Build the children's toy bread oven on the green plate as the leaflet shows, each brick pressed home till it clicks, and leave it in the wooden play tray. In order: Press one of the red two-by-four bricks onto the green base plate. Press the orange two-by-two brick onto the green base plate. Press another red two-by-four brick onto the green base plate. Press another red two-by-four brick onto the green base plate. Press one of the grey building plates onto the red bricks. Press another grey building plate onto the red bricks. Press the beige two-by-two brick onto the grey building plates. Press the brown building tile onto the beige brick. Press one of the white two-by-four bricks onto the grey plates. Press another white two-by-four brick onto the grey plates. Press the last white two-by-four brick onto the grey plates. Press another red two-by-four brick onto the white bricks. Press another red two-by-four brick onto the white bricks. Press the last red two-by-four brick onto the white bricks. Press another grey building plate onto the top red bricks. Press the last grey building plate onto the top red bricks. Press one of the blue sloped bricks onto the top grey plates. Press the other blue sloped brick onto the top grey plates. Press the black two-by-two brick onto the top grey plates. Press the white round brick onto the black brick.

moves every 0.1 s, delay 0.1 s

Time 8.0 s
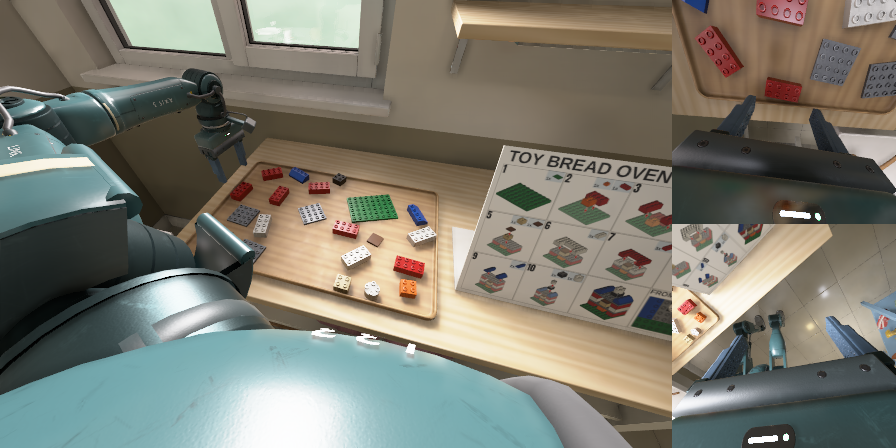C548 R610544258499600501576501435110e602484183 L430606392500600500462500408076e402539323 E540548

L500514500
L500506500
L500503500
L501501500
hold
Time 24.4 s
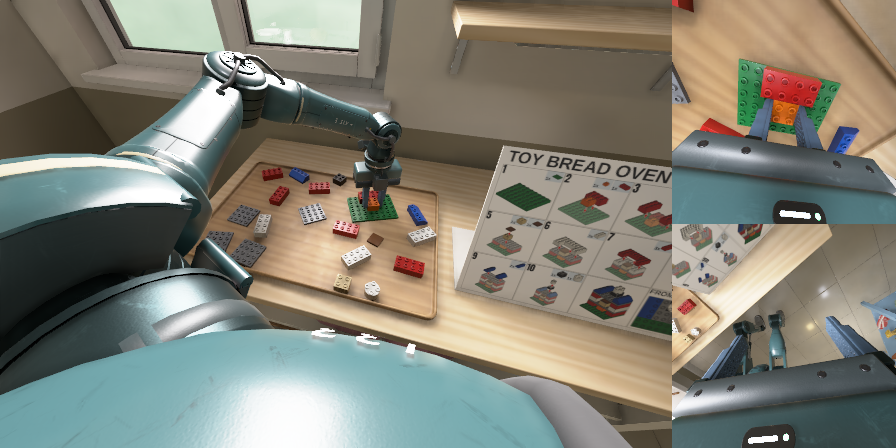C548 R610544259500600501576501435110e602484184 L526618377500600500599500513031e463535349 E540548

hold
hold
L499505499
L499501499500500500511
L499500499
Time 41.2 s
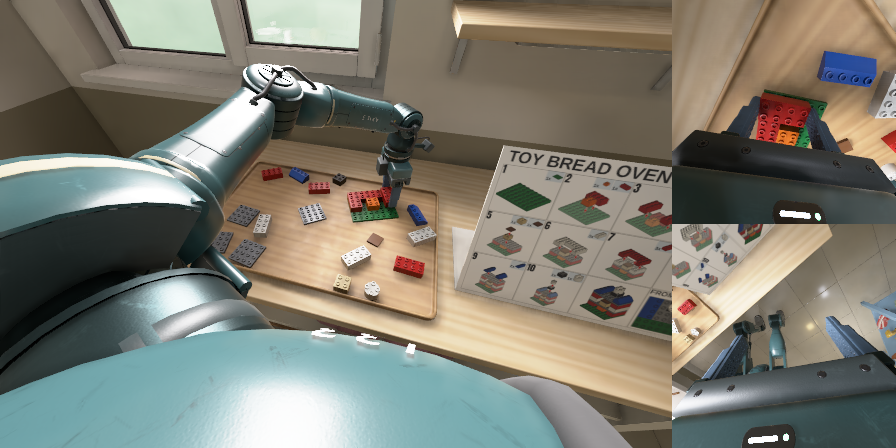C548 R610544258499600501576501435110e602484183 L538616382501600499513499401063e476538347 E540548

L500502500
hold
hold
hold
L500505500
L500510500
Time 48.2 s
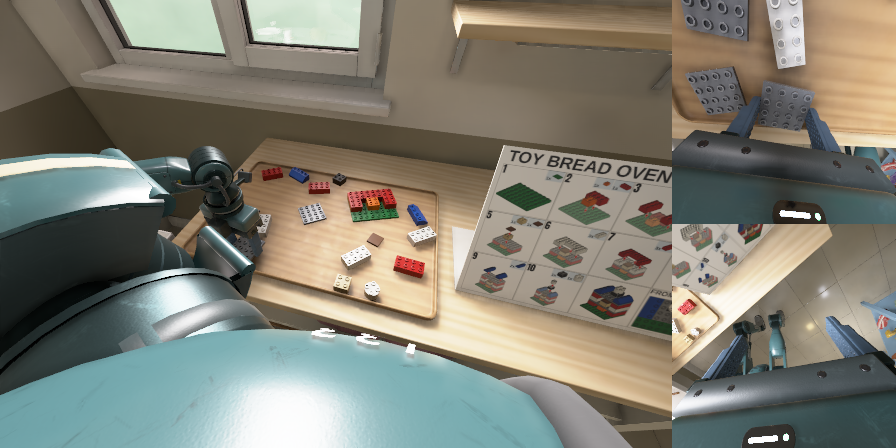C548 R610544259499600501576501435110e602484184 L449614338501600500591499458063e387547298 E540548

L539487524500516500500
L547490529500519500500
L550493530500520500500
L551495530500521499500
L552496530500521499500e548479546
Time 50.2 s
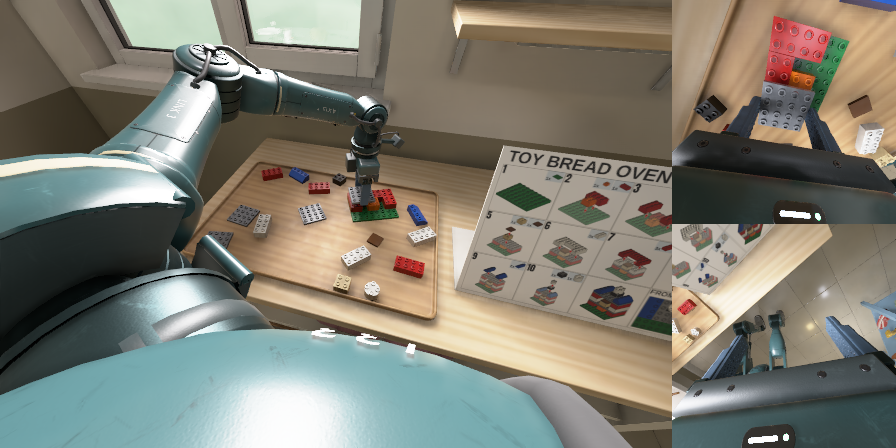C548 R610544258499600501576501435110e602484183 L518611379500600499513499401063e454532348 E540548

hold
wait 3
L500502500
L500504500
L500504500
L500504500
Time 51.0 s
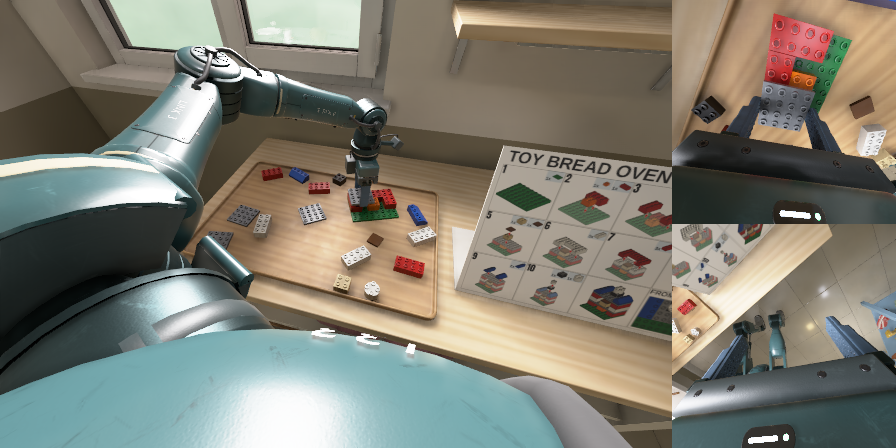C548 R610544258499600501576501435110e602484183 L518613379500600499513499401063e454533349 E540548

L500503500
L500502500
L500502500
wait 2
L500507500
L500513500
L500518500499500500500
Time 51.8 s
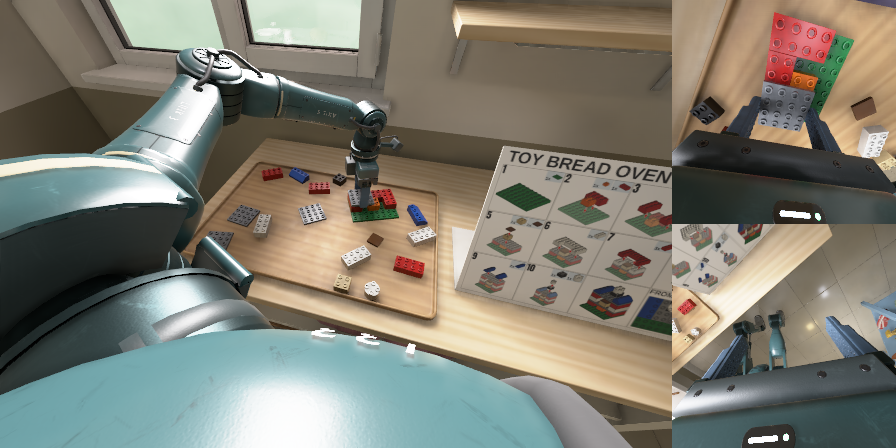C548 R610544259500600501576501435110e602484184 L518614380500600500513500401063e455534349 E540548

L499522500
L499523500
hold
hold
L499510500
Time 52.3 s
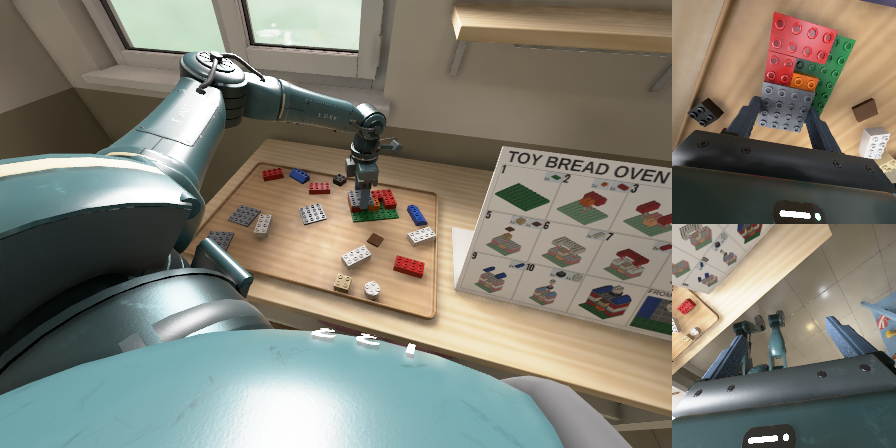C548 R610544259500600501576501435110e602484184 L518615380501600499513499401063e455535350 E540548

L499502500500500500511
L499500500
hold
hold
hold
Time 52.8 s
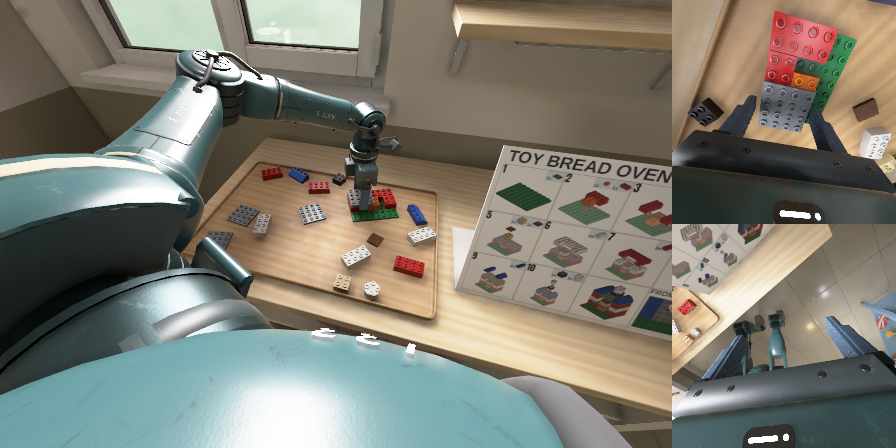C548 R610544259499600501576501435110e602484183 L517614379500600499513499401074e454534349 E540548

hold
L500491499
L500483499
L500485499
L500494500
hold
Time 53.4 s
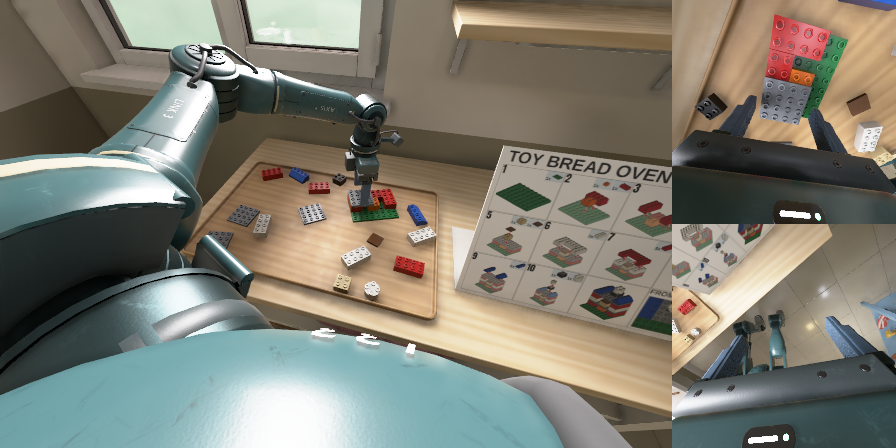C548 R610544259499600501576501435110e602484183 L517609379501600499513499401074e453532348 E540548

L501500500500500500468
hold
hold
hold
hold
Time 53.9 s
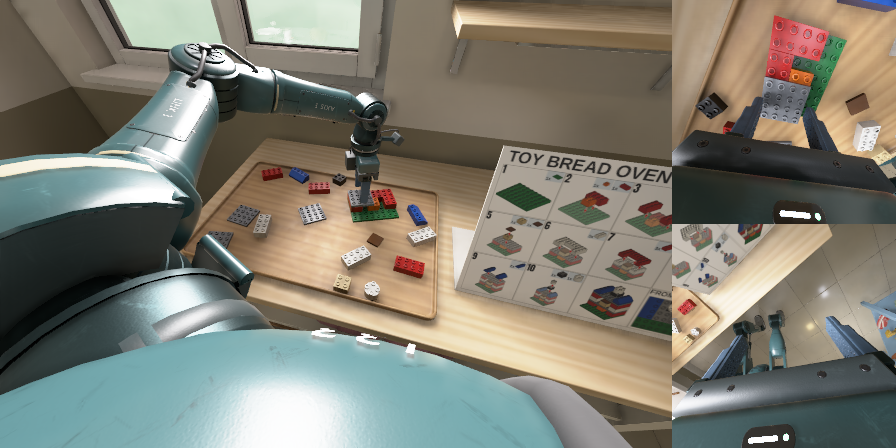C548 R610544258499600501576501435110e602484183 L518609379501600499513499401048e453532348 E540548

hold
L500501500
L500504500
L499508500
L499513500
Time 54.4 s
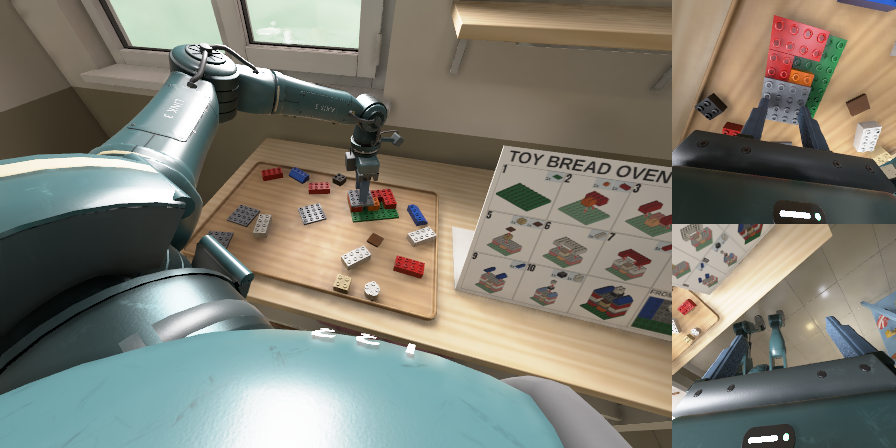C548 R610544258499600501576501435110e602484183 L517611379501600499513499401042e453533348 E540548

L500515500
L500519500
L500525500
L500525500
hold
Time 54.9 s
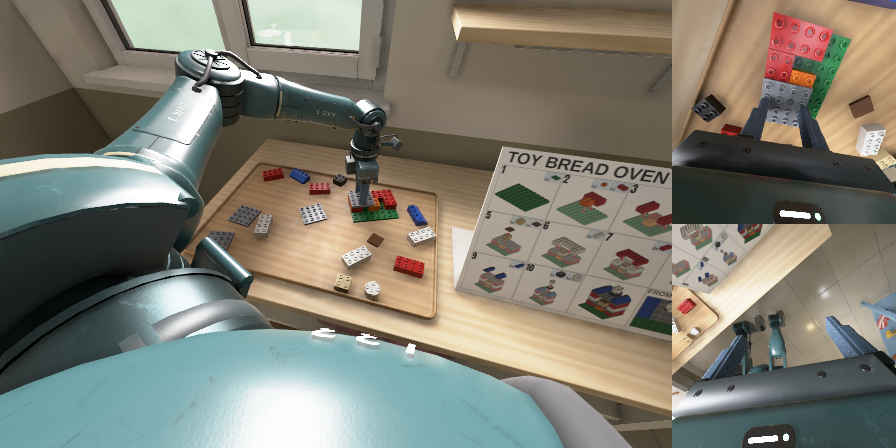C548 R610544259500600501576501435110e602484185 L518612380501600500513500401042e455534350 E540548

hold
L500525500
L500523500
L500512500
L500500500e499496500
L500497500e500494500
L501496500
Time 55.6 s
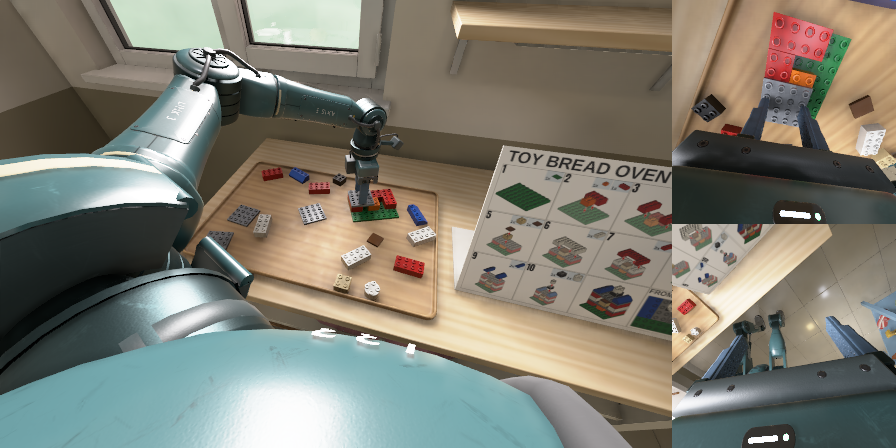C548 R610544258499600501576501435110e602484183 L517612379500600499513499401042e454532348 E540548

hold
L500498500
hold
hold
hold
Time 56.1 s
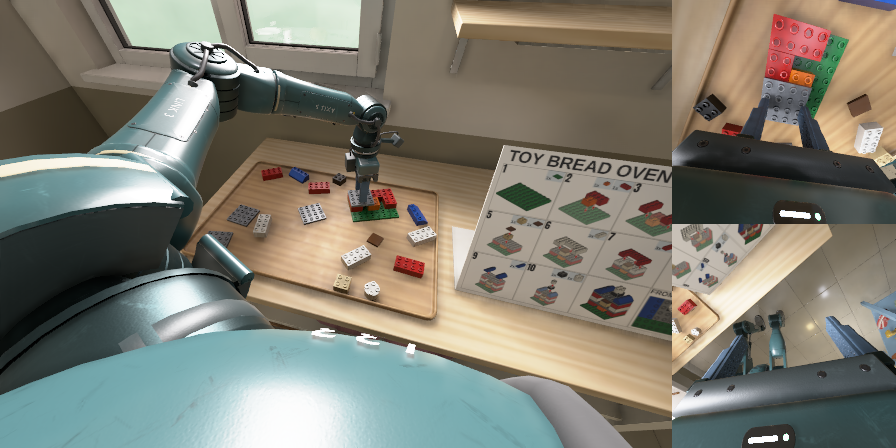C548 R610544259500600501576501435110e602484183 L517610379501600499513499401042e454532348 E540548

L495494498500498500534
L487488496500494500500
L472485491500488500500
L459488485499482500500
L449491481499479500500
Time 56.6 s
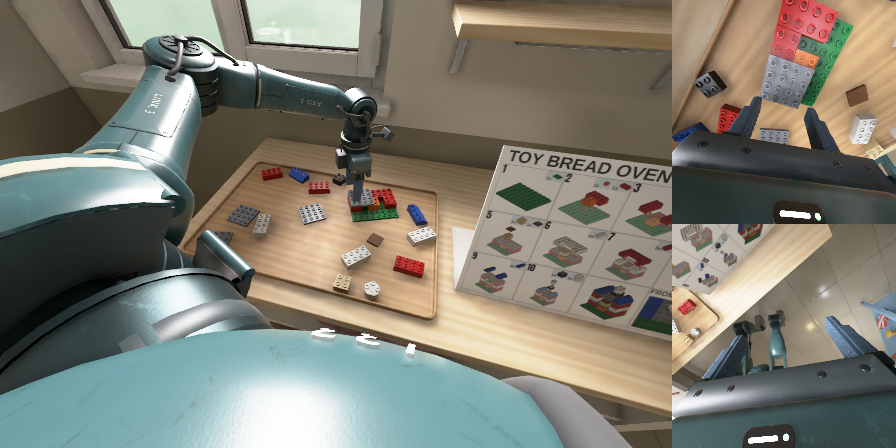C548 R610544258499600501576501435110e602484183 L507605375501600499529499404070e441529346 E540548

L446493480500477500500
L445495480500476501500
L445497480499476501500
L444499480499476501500
L444499480500477500500
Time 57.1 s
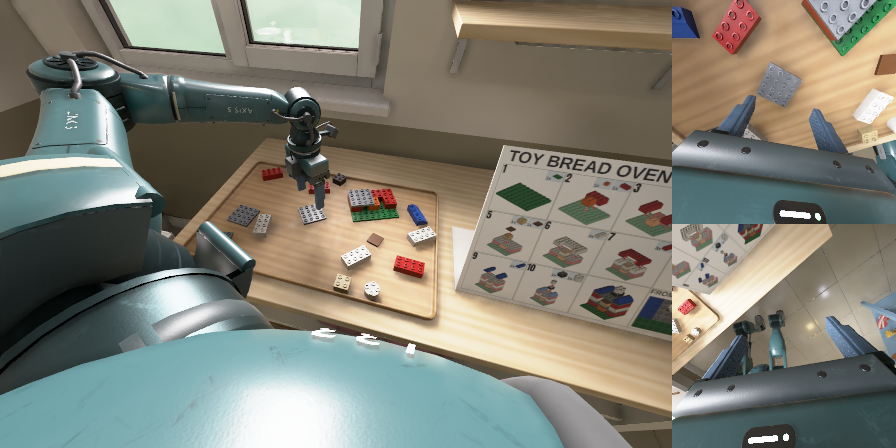C548 R610544258499600501576501435110e602484183 L479603365501600499566499425076e412534333 E540548

L445500480500477500500
L445501479499476501500
L444502479499476501500e465524450
L444503480499477501500e470525447
L446504480500477501500e476524446
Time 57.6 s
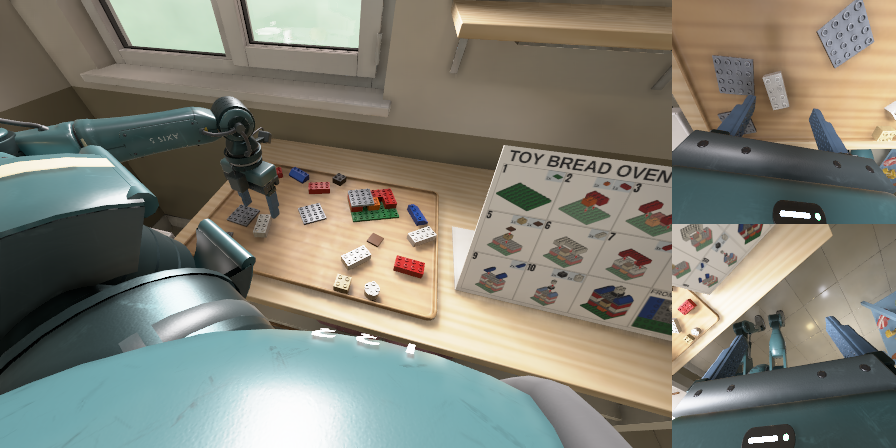C548 R610544258499600501576501435110e602484183 L450604354501600499591499458076e392546307 E540548

L447505480500477501500e481520446
L453507483500480501500
L461508486499483500500
L472511490499488500500
L483513494500493501500
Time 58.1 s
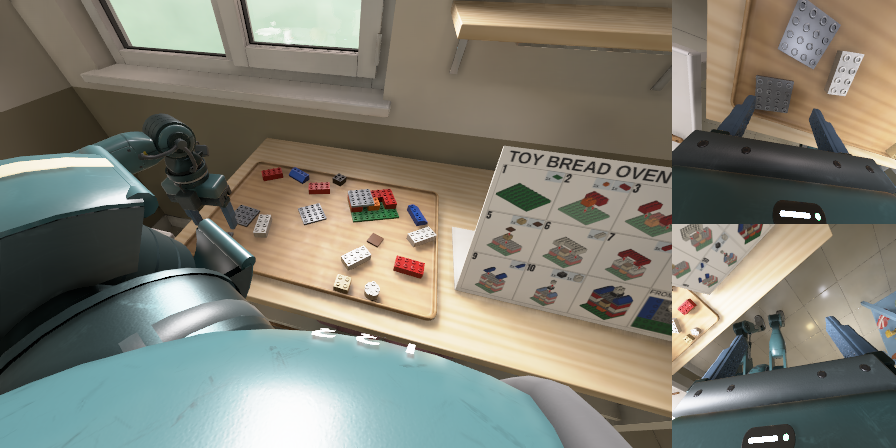C548 R610544258499600501576501435110e602484183 L428608346501600499600499490076e385553285 E540548

L492513497500497501500
L498510499e500504497
L500506500
L500502501
hold
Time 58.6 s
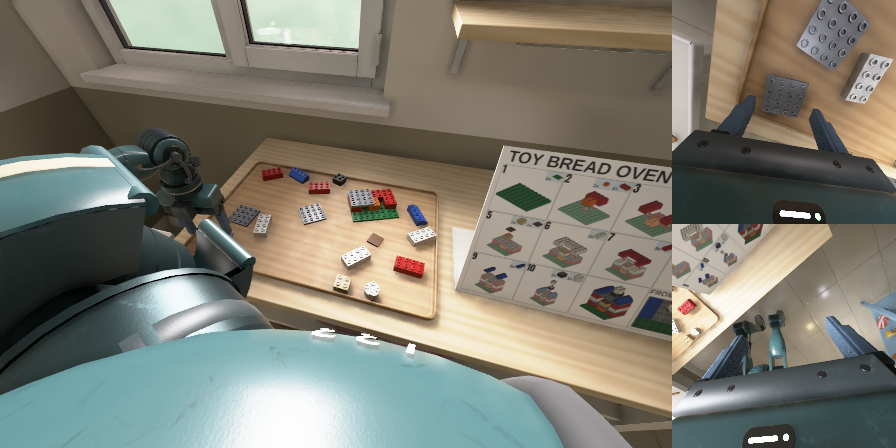C548 R610544258499600501576501435110e602484183 L426612346500600499600499493076e385554283 E540548

hold
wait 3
L501509500
L501517500
L500520500
L500517500
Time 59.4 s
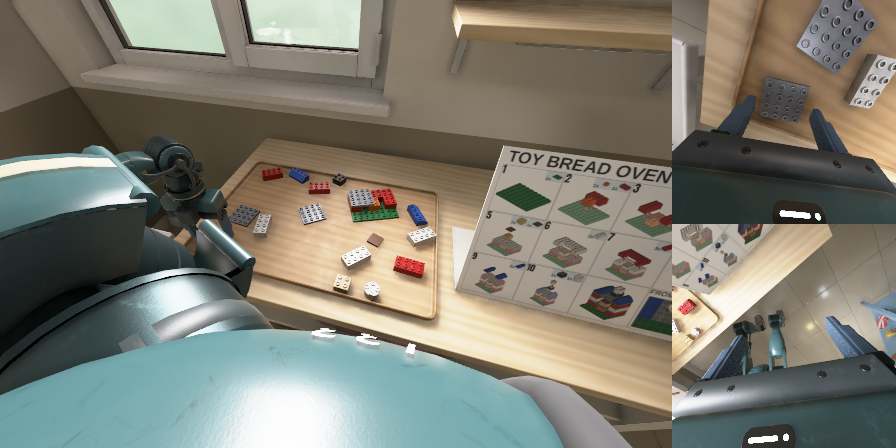C548 R610544258499600501576501435110e602484183 L426617346500600499600500493076e385554284 E540548

L500513500e501503501
L500508500e501504500
hold
L500501500
L500500500500500500478
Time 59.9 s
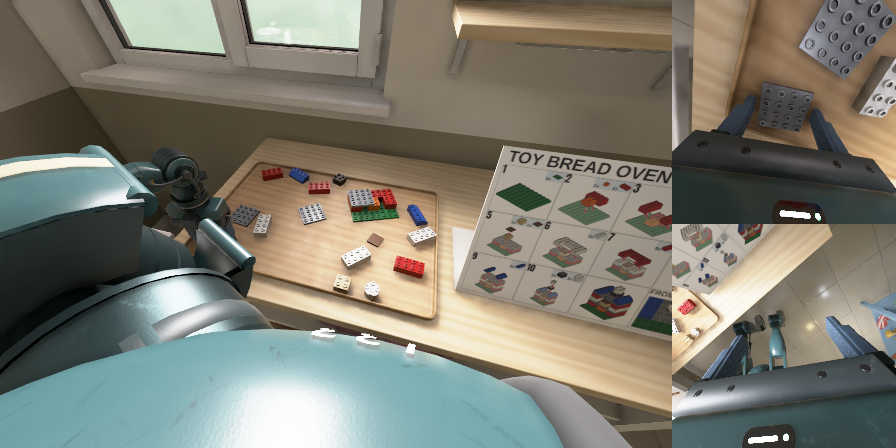C548 R610544258499600501576501435110e602484183 L426621346500600499600499493076e385554285 E540548

hold
hold
hold
hold
hold
L501491500500500500490
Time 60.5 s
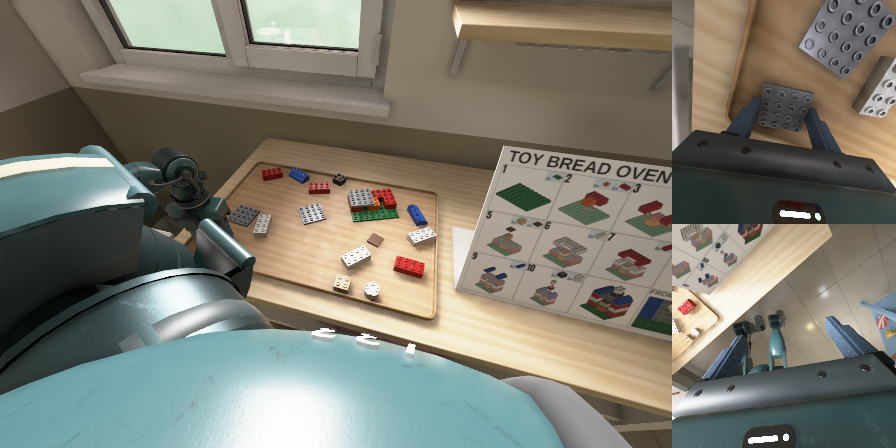C548 R610544258499600501576501435110e602484183 L426621346500600499600499493063e385554285 E540548

L504482501500502500500
L516478505500506500500
L531480511500511500500e505495528
L545483516500516500500e510492543
L553487518500519500500e516486553
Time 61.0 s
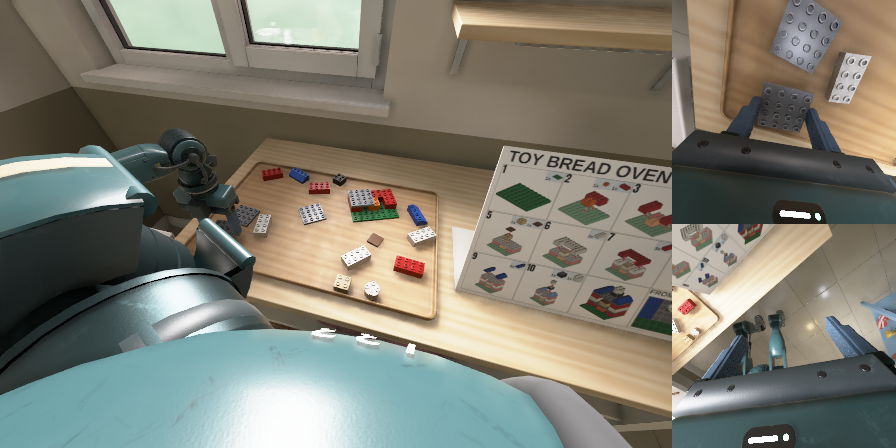C548 R610544258499600501576501435110e602484183 L437611350500600499598500479063e387552295 E540548

L557490518500520499500e521481556
L556492519500520499500e527476556
L556494519500521499500e533472555
L557495519500521499500e539472552
L557497518500520499500e544474548
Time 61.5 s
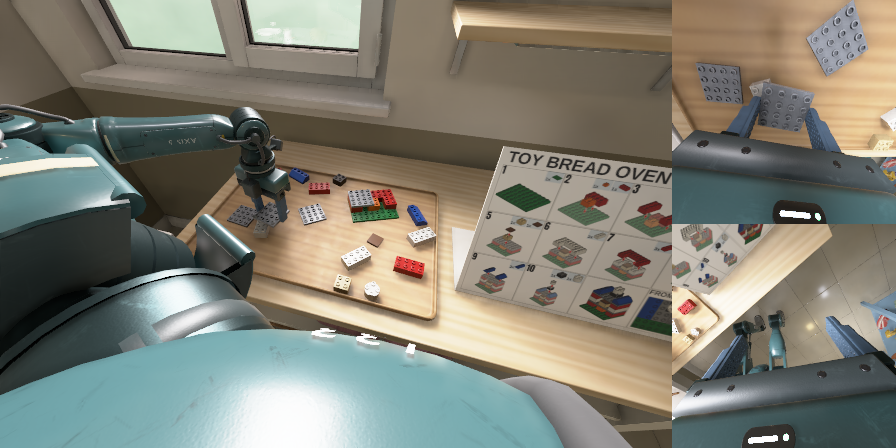C548 R610544258500600501576501435110e602484183 L467608359500600499583499445063e403539324 E540548

L557497518500520499500e547478542
L557497519501521499500
L557498519501521499500
L557498519500521499500
L557499519500520500500
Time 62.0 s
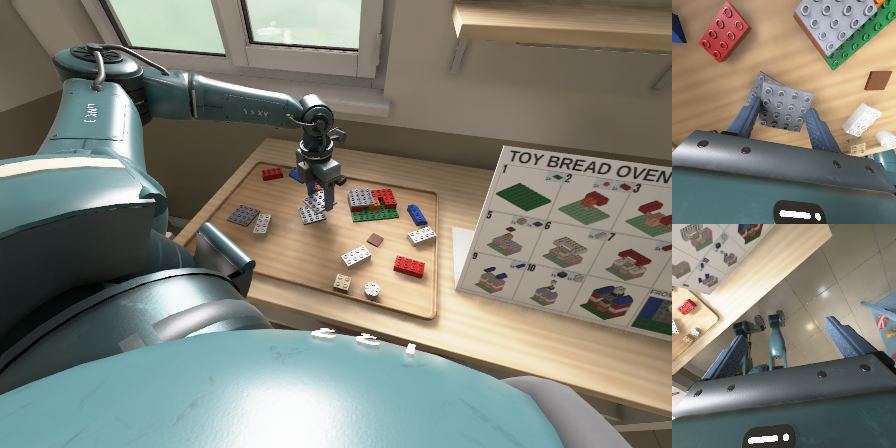C548 R610544258500600501576501435110e602484183 L496606369500600498558498418063e430530342 E540548

L557499519501520500500
L556500518501520499500e557499513
L553501517500520499500e555501508
L549501517500518499500e552504504
L540502514501515500500
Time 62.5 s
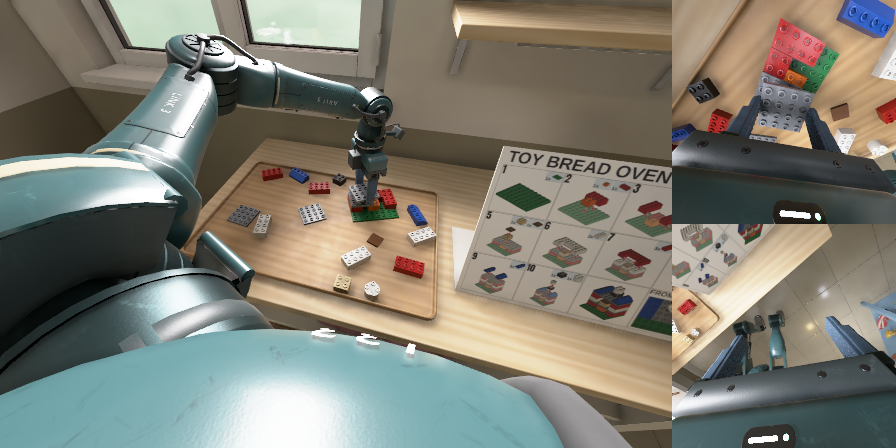C548 R610544258500600501576501435110e602484183 L524606378500600498526498403063e459530349 E540548

L531502511501511500500
L520504507501507499500
L511506504500504499500
L504508503500502500500
L501508501
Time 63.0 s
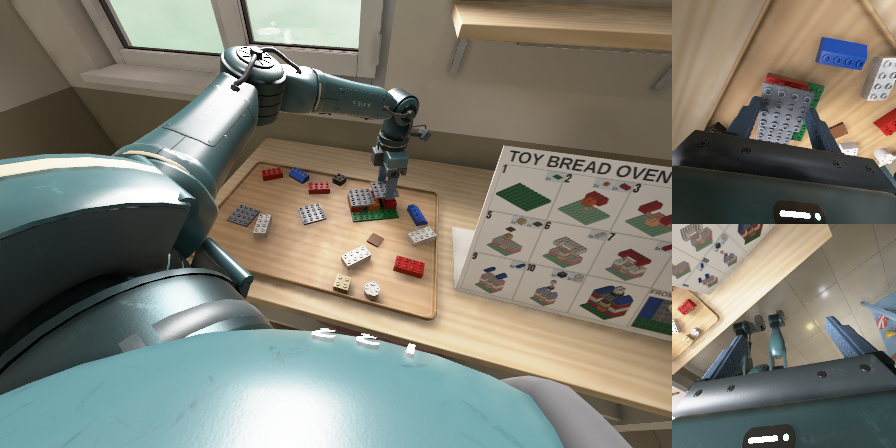C548 R610544258500600501576501435110e602484183 L534609381501600498513498401063e471533348 E540548

hold
L500502500
hold
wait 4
L499503500
L499506500
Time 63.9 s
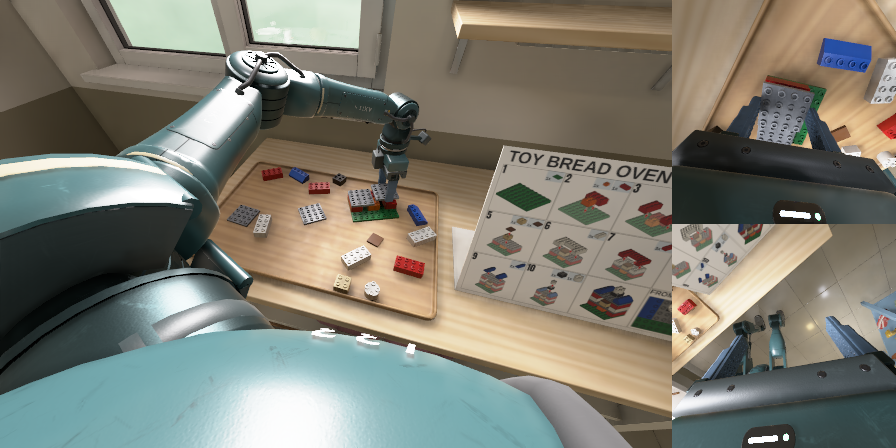C548 R610544258499600501576501435110e602484183 L534610381501600499513499401063e471534348 E540548

L499507500
L500505500
L499503500
hold
L499501500
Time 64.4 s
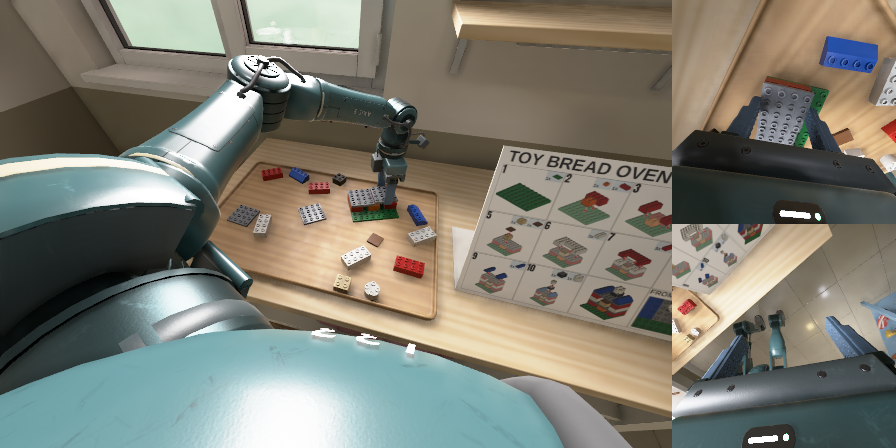C548 R610544258499600501576501435110e602484183 L534613381500600499513499401063e471535348 E540548

hold
L500502500
L500502500
hold
L500502500
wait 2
L500507500
L500513500
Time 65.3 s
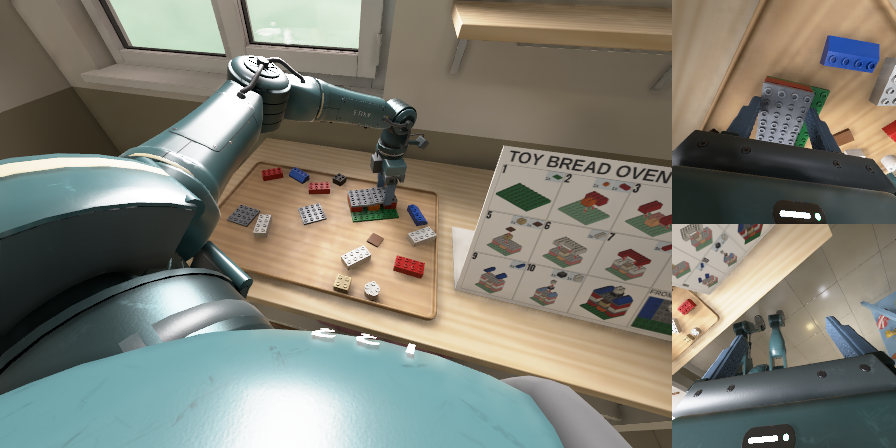C548 R610544259499600501576501435110e602484184 L534613382500600499513499401063e471536348 E540548

L499517499
L499522499499500500500
L499523499498500501500
hold
hold
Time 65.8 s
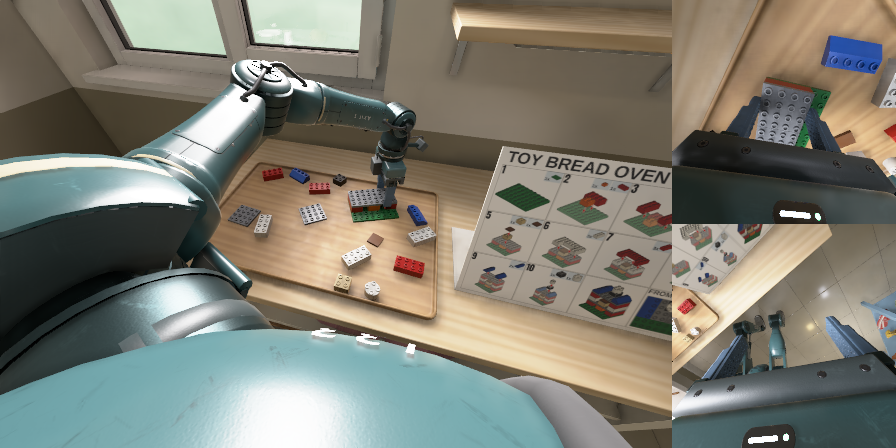C548 R610544259500600501576501435110e602484184 L534615382501600499513499401063e472537349 E540548

L499510500499500500500
L499502500500500500511
L499500500
hold
hold
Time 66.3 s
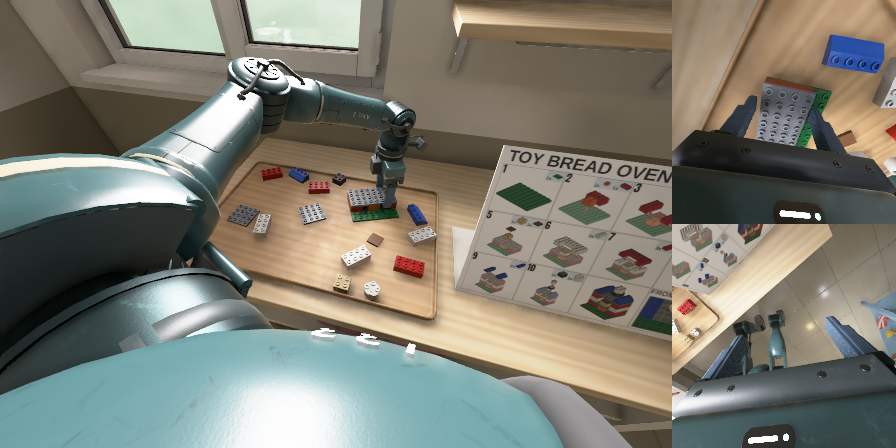C548 R610544258499600501576501435110e602484183 L534614381500600499513499401074e471536348 E540548

hold
hold
L500492499
L499483496500498500470
L494479484500492500500
L486482469500485500500
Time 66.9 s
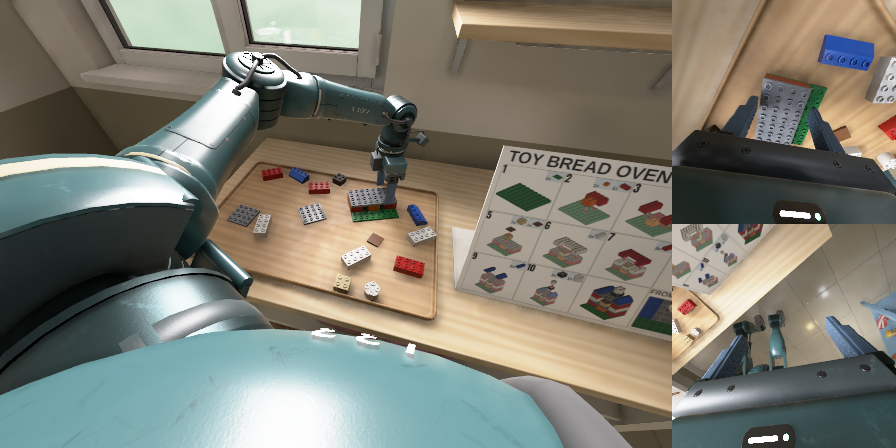C548 R610544258499600501576501435110e602484183 L533609379501600499518499402061e468533348 E540548

L480486456500478500500e466480500
L476490448499474500500e465482498
L475494444499472500500
L474497443499471501500
L475499443499471501500
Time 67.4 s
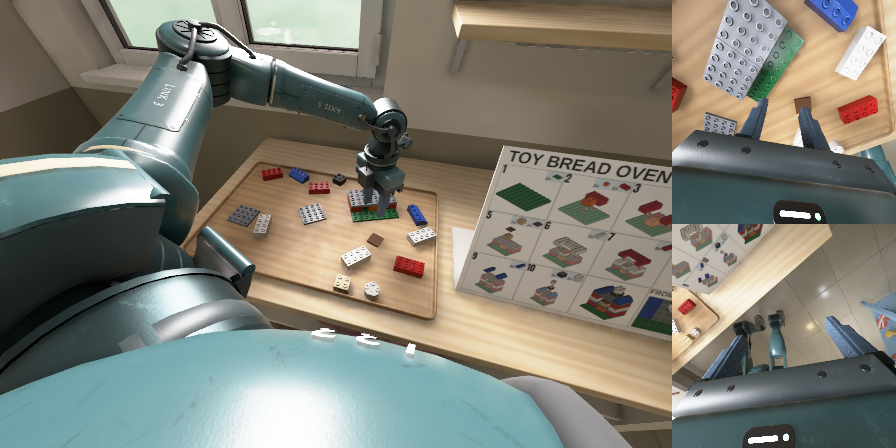C548 R610544258499600501576501435110e602484183 L521604353501600499559499419044e450525347 E540548

L475500443499472501500
L474502443499472500500e482497495
L475503444499472500500
L478505450499475501500
L481507458499479501500
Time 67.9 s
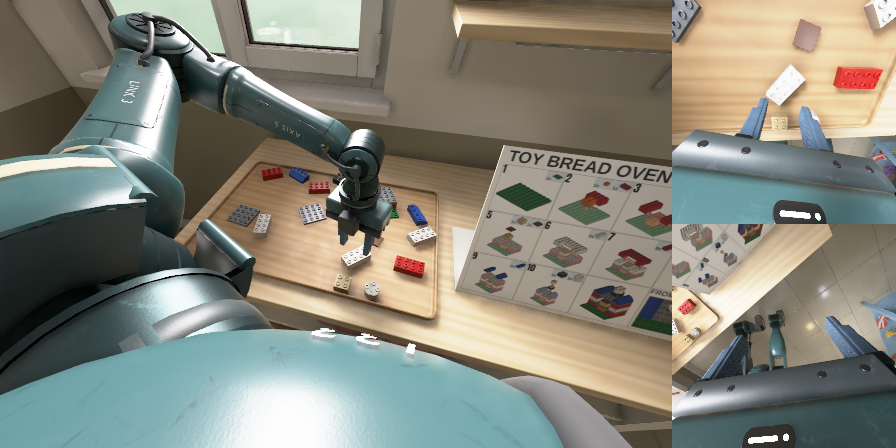C548 R610544259499600501576501435110e602484183 L508605325501600499590499456044e441524345 E540548

L486511470499485501500
L492513481499490500500
L496513490
L499510497500498500500
L500506500e500509501
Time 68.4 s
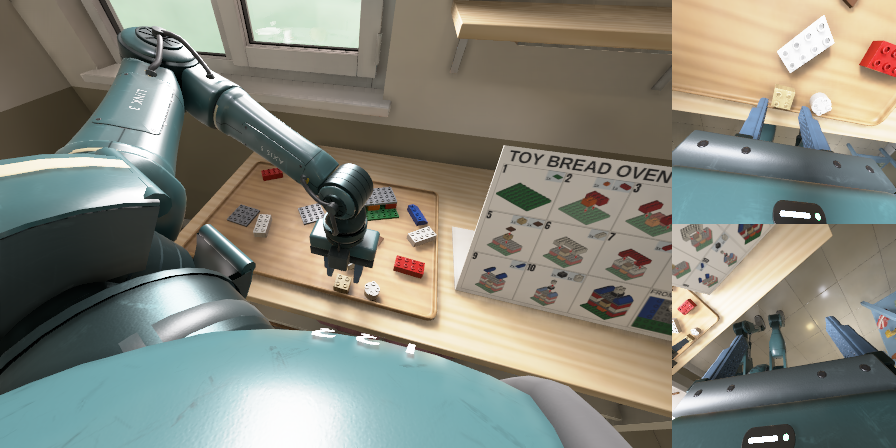C548 R610544258499600501576501435110e602484183 L504611315501600499596499471044e441528346 E540548

L501503501e497509501
hold
hold
L500500500
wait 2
L499507501500501500500
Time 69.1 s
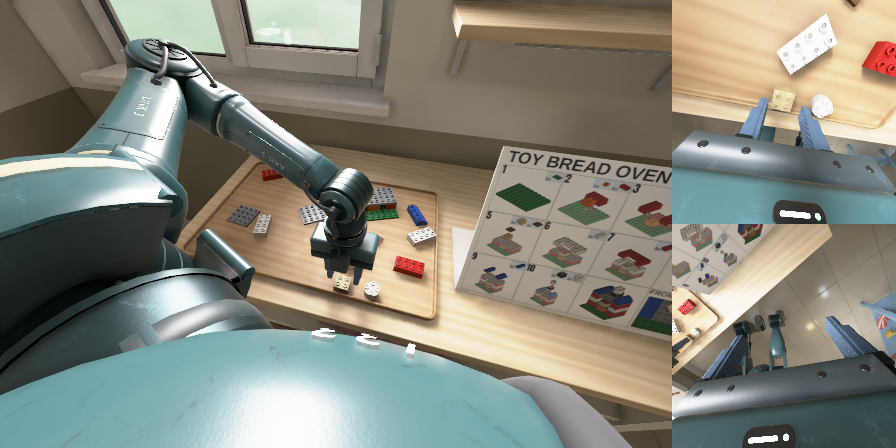C548 R610544258499600501576501435110e602484183 L504612315501600499596499471044e441530346 E540548

L499514501500502500500
L499517501500502500500
L499516500
L500511499
L500507500
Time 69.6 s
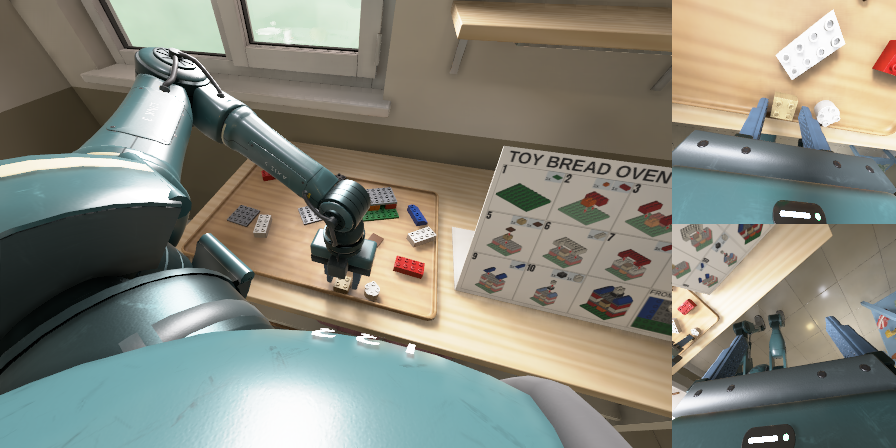C548 R610544258499600501576501435110e602484183 L504619316501600499595499469044e442534347 E540548

hold
hold
hold
L500500499500500500478
hold
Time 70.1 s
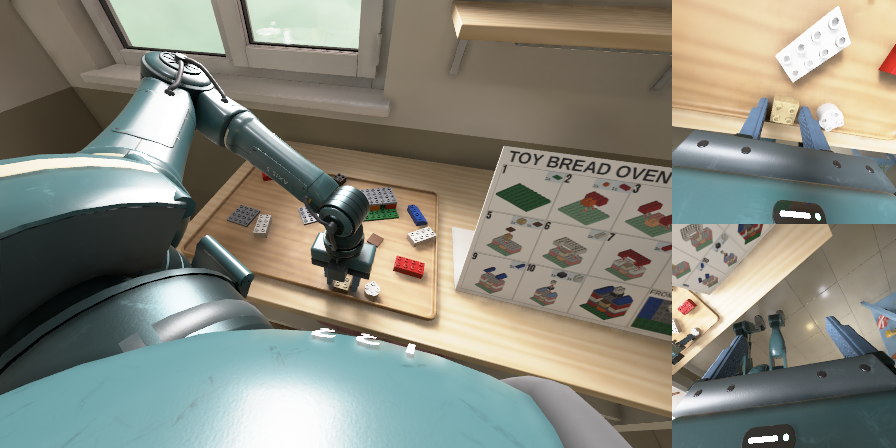C548 R610544258499600501576501435110e602484183 L504620316501600499595499469041e442534347 E540548

L500500500
hold
hold
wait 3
L501488501
L502476505500499500500
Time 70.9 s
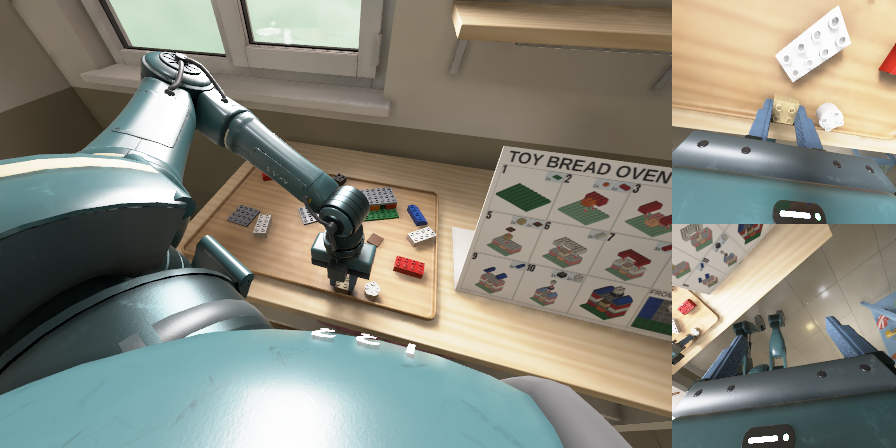C548 R610544258499600501576501435110e602484183 L504619316501600499595499469031e442534347 E540548

L507469521500496500500
L513469537500492500500e494483496
L519474551500489500500
L521482557500488501500
L522489559500487501500
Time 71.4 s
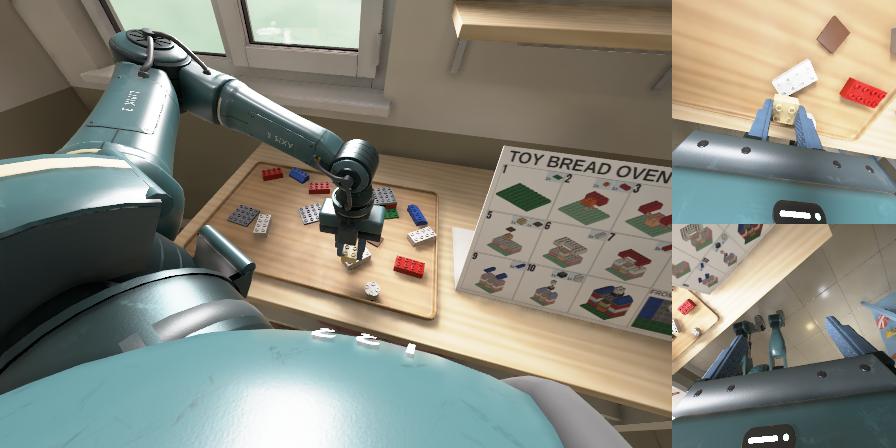C548 R610544258499600501576501435110e602484183 L510605332501600499598499481031e440527346 E540548

L522493560501487500500
L522497561501487500500e524499505
L522500560501487500500e529500505
L520504555501488500500e529503504
L517507547501490500500e527507503
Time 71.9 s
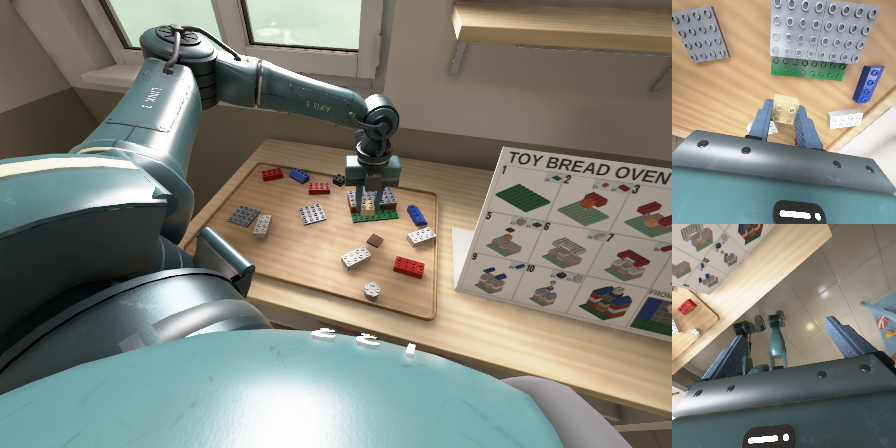C548 R610545258500600501576501435110e602484183 L521603363500600498600500504031e453528348 E540548

L512510534501493500500e522507502
L508512523501495500500
L504514511
L502511504
L500507500
